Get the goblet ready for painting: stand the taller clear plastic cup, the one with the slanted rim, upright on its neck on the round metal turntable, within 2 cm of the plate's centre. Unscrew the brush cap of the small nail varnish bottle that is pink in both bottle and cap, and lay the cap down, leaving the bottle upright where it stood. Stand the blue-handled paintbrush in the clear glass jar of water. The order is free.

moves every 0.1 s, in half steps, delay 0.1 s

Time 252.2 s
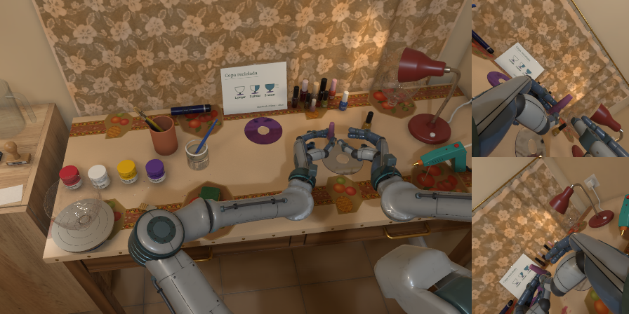C550 R566679418427518566568510572032t514524622i523571623m506571622r491531578l482532570e638629320 L557688427584501555555505416011t515466621i523440622m506439623r492471564l483469557e460666342

R501510478467490509500e547522482 L493504481522514516500
R503510478468490511500e541520484 L495506479525516517500
R503508478468490511500e535520486 L497506478525516519500
R503510478467490509500e531520487 L495506480525516519500
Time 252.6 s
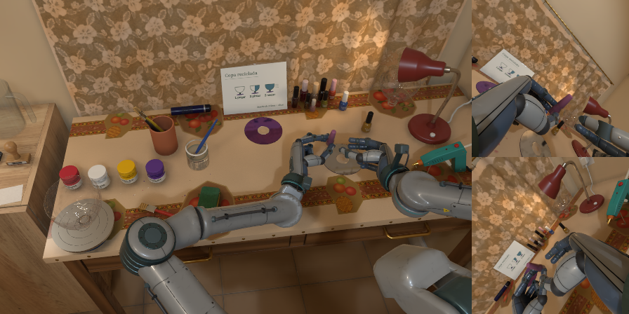C550 R567681413421526555561534572032t514524622i523571623m506571622r491531578l481532571e649634316 L556689423589502546544526414011t515466621i523440622m506439623r492471564l483469557e456669340

R502510480467492509500e530524494 L495506480525514517500
R502510480468492511500e533532503 L495504480525514517500
R503512478468490511500e537540508 L497506480525516517500
R504512480467490509500e537546515 L495506480525516517500
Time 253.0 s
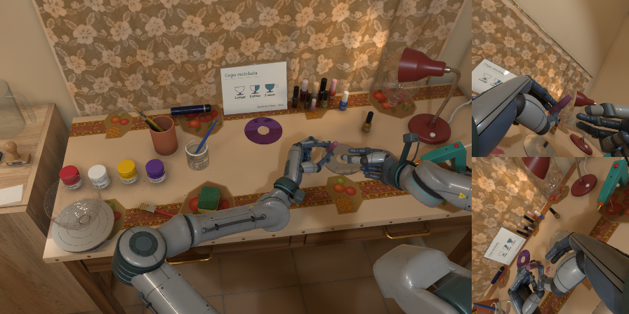C550 R567684408415532543553555565032t514524622i523571623m506571622r491531578l481532571e657640315 L555690418593507537530547417011t515466621i523440622m506439623r492471564l483469557e452673337

R504512480465490510500e532548519 L495504479525516517500
R501512478467490509500e528546520 L495504479525516519500
R501510478467490509500e522542520 L495504480525516519500
R504512480467490509500e517538518 L497504480525516517500
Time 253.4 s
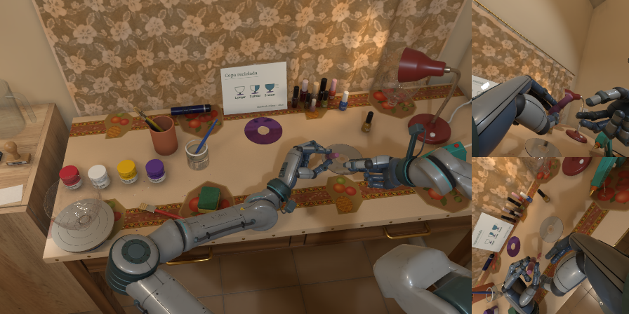C550 R567686402410534528544573552032t514524622i523571623m506571622r491531578l481532571e664650318 L555691413595513528513565425011t515466621i523440622m506439623r492471564l483469557e449676334

R504512480468490511500e511528513 L497504480525514517500
R503512478468490511500e508522512 L497504480525514517500
R503512478468490511500e504516511 L495504479525516517500
R502512480467490509500e502512512 L497504478525516519500
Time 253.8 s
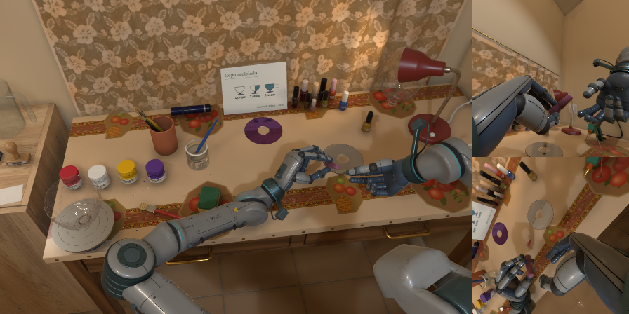C550 R568689397406532514535587535032t514524622i523571623m506571622r491531578l481532571e667656321 L554693408596521521496579439011t515466621i523440622m506439623r492471564l483469557e447676332

R502512480467490509500 L497502480525516519500
R504512480468492511500 L497502480525516517500
R504512480468492511500 L497504478525516517500
R501512478467490509500 L497504478525516519500
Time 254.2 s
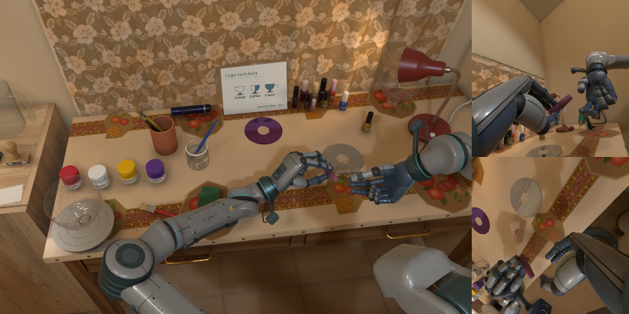C550 R568691392403526500526596514032t514524622i523571623m506571622r491531578l481532571e667659324 L553694403594530515479588457011t515466621i523440622m506439623r492471564l483469557e447674331

R501514478469490509500 L497504480525516519500
R500512483475492508500 L497504480525516519500e501490496
R502506489483496506500 L499502479525514519500
R501502496492498503500 L497502478523514517500
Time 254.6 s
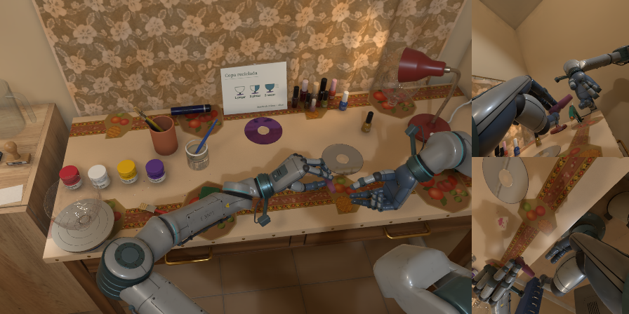C550 R569693388402518490519598495032t514524622i523571623m506571622r491531578l481532571e667662327 L552695398591541511462590478011t515466621i523440622m506439623r492471564l483469557e447671330

L497502478523516517500
L499502484519512512500
L501502489514508510500
L500500494
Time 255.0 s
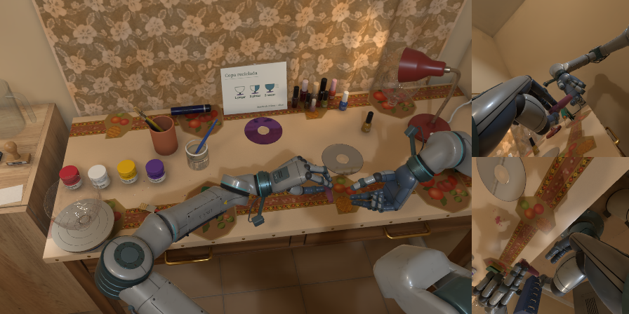C550 R569693387402517489518598493032t514524622i523571623m506571622r491531578l481532571e667662327 L552696394587549510451587496011t515466621i523440622m506439623r492471564l483469557e447668329

Le504490501
hold
hold
R489504498499500503500 Lt500484494
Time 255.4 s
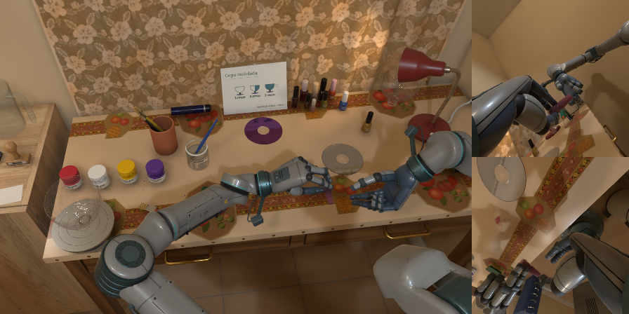C550 R569693387402518489518598493032t514524622i523571623m506571622r491531578l481532571e667662327 L552696394586550510450586498011t515466621i523440622m506439623r492471564l483469557e448666329

R476508498
R465510497499500504500
R461508497498500507500
R458510495499500509500
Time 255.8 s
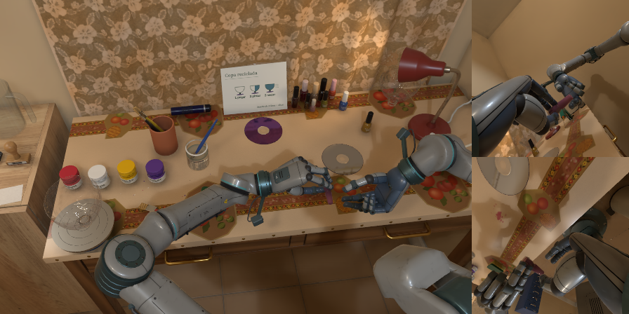C550 R563695387402515488516598493032t514524622i523571623m506571622r491531578l481532571e665662329 L552696394586550510450587498011t514466621i523441622m506439623r492471564l483469557e448666329

R459510497501500508500
R467508497500500506500
R476506498499500504500
R487504498
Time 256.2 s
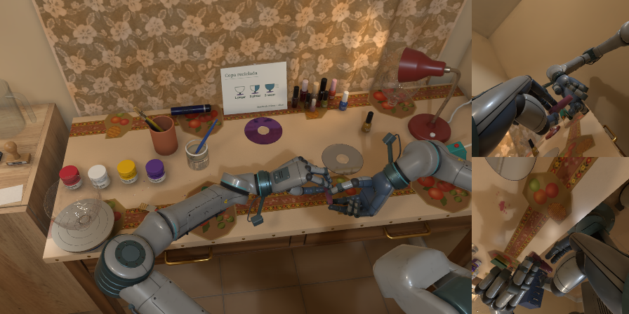C550 R555697386401510488511599492032t514524622i523571623m506571622r491531578l481532571e663662333 L552696394586550510450587498011t514466621i523441622m506439623r492471564l483469557e448666329

hold
hold
hold
R502500499496508499500t501504500i500497500m500496500
R502500499494514500500
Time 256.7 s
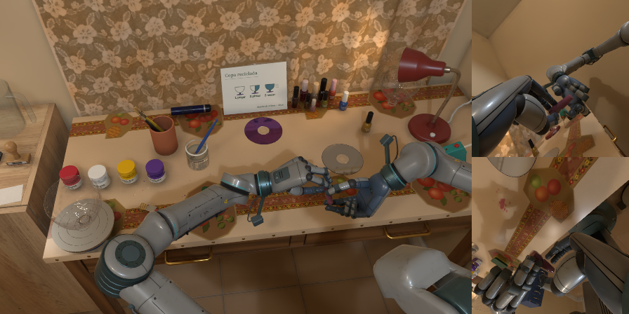C550 R554697386401509488510599492032t514524622i523571623m506571622r491531578l481532571e662662334 L552696394586550510450587498011t514466621i523441622m506439623r492471564l483469557e448666329

R499500498496510499500t500504500m500496500
Rt500504500i500497500m500496500
Rm500496500
Rt500503500i500497500m500496500
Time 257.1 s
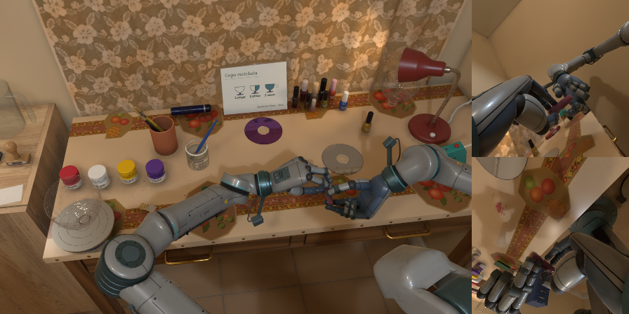C550 R554697386401509495510599488023t515529622i523568623m506566622r491531578l481532571e663662333 L552696394586550510450587498011t514466621i523441622m506439623r492471564l483469557e448666329

Rt500503500i500497500m500496500
Rt500504500i500497500m500496500
Ri500497500m500496500
Rt500504500i500497500m500496500
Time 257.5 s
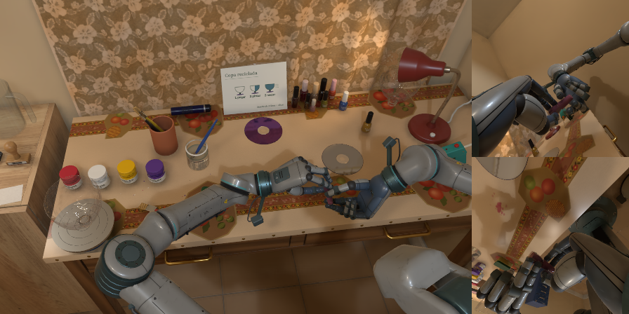C550 R554697386401509495510599488014t515533622i523564623m506561622r491531578l481532571e663662333 L552696394586550510450587498011t514466621i523441622m506439623r492471564l483469557e448666329

Rt500499500i500497500m500501500
Ri500497499m500501500
Ri500496499
Ri501500500
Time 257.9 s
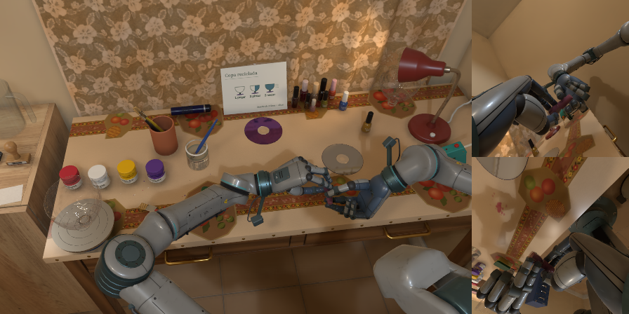C550 R554697386401509495510599488013t515533622i523560622m506560623r491531578l481532571e663662333 L552696394586550510450587498011t514466621i523441622m506439623r492471564l483469557e448666329

Rt501507498i499500500m500497499r500500499l501500499
Rt501514495i499497499m500493497r500499496l501499496
Rt502519493i498493498m499491496l502499496 Lt502484494
Rt502518493i499492498m499491496r500499496l502499496
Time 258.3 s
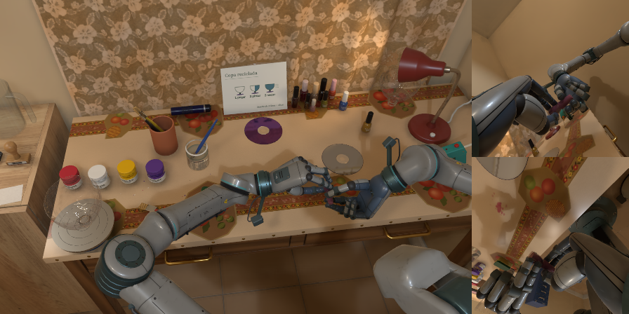C550 R554697386401509495510599488009t515535621i523560622m507559622r491531577l482532569e663662333 L552696394586550510450587498011t514466621i523441622m506439623r492471564l483469557e448666329

Ri499492498m499491496r500499496l502500496
Ri499491498m500490496r500499496l501500496
Rt502517493r500499496l501499496
Rt503518493r500499496l501499496
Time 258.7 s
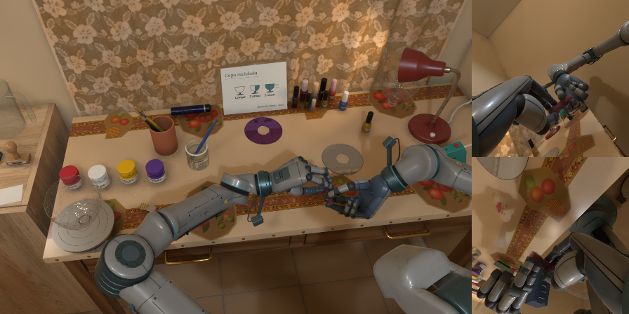C550 R554697386401509495510599488007t515537621i523559622m506558622r492530573l483531563e663662333 L552696394586550510450587498011t515466621i523441622m506439623r492471564l483469557e448666329

Rr500499496
Rt502514495i499494498m499493497
Rt500505498i500498499m499498499r500500501l500500501
Rt500499500i500501500m500501500r500501502l500500502
Rt500497500i500503501m500503500
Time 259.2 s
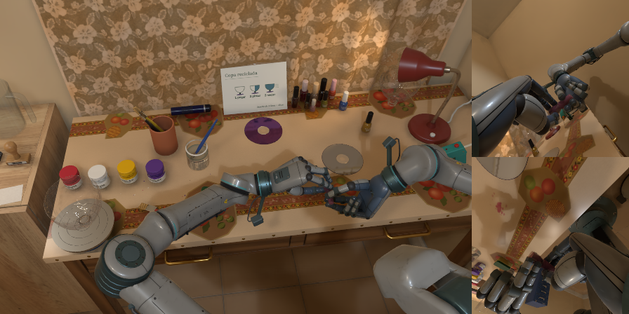C550 R554697386401509495510599488008t515536621i523559622m507558622r492528569l484530559e663662333 L552696394586550510450587498011t515466621i523441622m506439623r492471564l483469557e448666329

Rt500496500i500504501m501504500
hold
Ri500503500m500503500r500500502l500500502
Rm499502500r500501503
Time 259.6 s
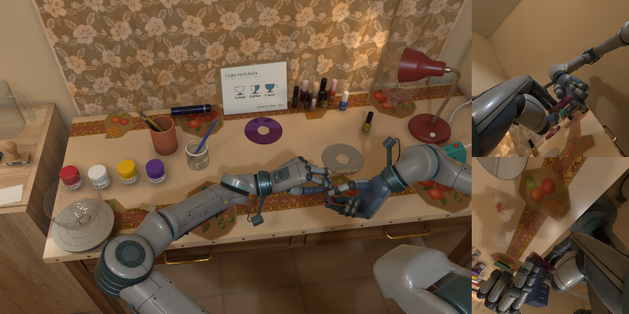C550 R554697386401509495510599488016t515532621i524563623m507562623r492529571l484530561e663662333 L552696394586550510450587498011t515466621i523441622m506439623r492471564l483469557e448666329

Rm499502500l499502505
R504500501r499501504l499502507
R506500500t500499501r499501504l499502507
R504498501l500500504
